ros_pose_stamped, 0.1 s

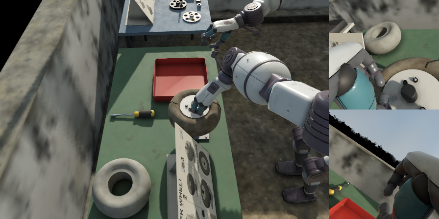R 698 -290 262, 55 14 -83, 80 20 57, 5, tips 24 40 133, 26 77 135, 9 54 93. L 741 47 206, 11 -10 -99, -68 -73 0, 5, tips 24 -40 133, 27 -77 135, 9 -55 93. Base. Camera 840 686 1043, 5 -60 -80, -100 -3 -4
right_pose: {position: {x: 0.6981, y: -0.2904, z: 0.2616}, orientation: {x: 0.586, y: 0.754, z: 0.235, w: 0.180}}
right_gripper: {position: 0.0052}
right_thumb: {thumb_x: 0.0244, thumb_y: 0.0398, thumb_z: 0.1334}
right_index: {index_x: 0.0264, index_y: 0.0765, index_z: 0.1352}
right_middle: {middle_x: 0.0086, middle_y: 0.0543, middle_z: 0.0930}
left_pose: {position: {x: 0.7414, y: 0.0465, z: 0.2063}, orientation: {x: 0.928, y: -0.366, z: 0.067, w: 0.026}}
left_gripper: {position: 0.0053}
left_thumb: {thumb_x: 0.0242, thumb_y: -0.0400, thumb_z: 0.1328}
left_index: {index_x: 0.0269, index_y: -0.0768, index_z: 0.1348}
left_middle: {middle_x: 0.0089, middle_y: -0.0547, middle_z: 0.0927}
base: {forward: 0.0000, left: 0.0000, turn_left: 0.000}

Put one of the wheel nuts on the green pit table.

right_pose: {position: {x: 0.6975, y: -0.2900, z: 0.2619}, orientation: {x: 0.586, y: 0.754, z: 0.234, w: 0.180}}
right_gripper: {position: 0.0051}
right_thumb: {thumb_x: 0.0243, thumb_y: 0.0400, thumb_z: 0.1334}
right_index: {index_x: 0.0262, index_y: 0.0767, index_z: 0.1353}
right_middle: {middle_x: 0.0087, middle_y: 0.0543, middle_z: 0.0933}
left_pose: {position: {x: 0.7481, y: 0.0462, z: 0.2093}, orientation: {x: 0.894, y: -0.442, z: 0.065, w: 0.031}}
left_gripper: {position: 0.0052}
left_thumb: {thumb_x: 0.0242, thumb_y: -0.0401, thumb_z: 0.1328}
left_index: {index_x: 0.0269, index_y: -0.0767, index_z: 0.1347}
left_middle: {middle_x: 0.0089, middle_y: -0.0539, middle_z: 0.0922}
base: {forward: -0.0001, left: 0.0000, turn_left: 0.000}
